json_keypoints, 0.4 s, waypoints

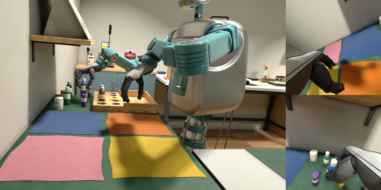R 595 -131 899, 17 47 -87, 94 -34 0, 23, tips 16 27 124, 21 65 125, 4 66 125. L 402 203 930, 0 0 -100, -82 -57 0, 60, tips 15 -10 124, 21 -85 125, 4 -84 125. Base. Camera 570 1006 1131, -24 -94 -22, -97 23 9
{"right": {"points": [575.4, -186.6, 1003.1, 574.9, -123.3, 898.8, 615.6, -138.1, 898.7], "thumb": [15.9, 27.3, 124.3], "index": [21.5, 65.4, 124.8], "middle": [4.3, 65.8, 125.3]}, "left": {"points": [401.7, 202.8, 1049.8, 369.1, 180.3, 929.8, 434.4, 225.8, 929.9], "thumb": [14.9, -9.7, 124.4], "index": [20.9, -84.5, 125.3], "middle": [4.3, -84.3, 125.3]}, "base": [0.0, 0.0, 0.000]}

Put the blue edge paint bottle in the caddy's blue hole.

{"right": {"points": [542.4, -225.5, 1041.5, 548.8, -164.7, 937.3, 575.3, -174.2, 937.2], "thumb": [16.8, 40.2, 121.3], "index": [21.2, 58.6, 123.0], "middle": [4.4, 59.8, 123.3]}, "left": {"points": [401.6, 202.7, 1050.0, 368.9, 180.2, 929.9, 434.4, 225.8, 930.0], "thumb": [15.1, -9.7, 124.4], "index": [20.9, -84.7, 125.3], "middle": [4.3, -84.1, 125.3]}}
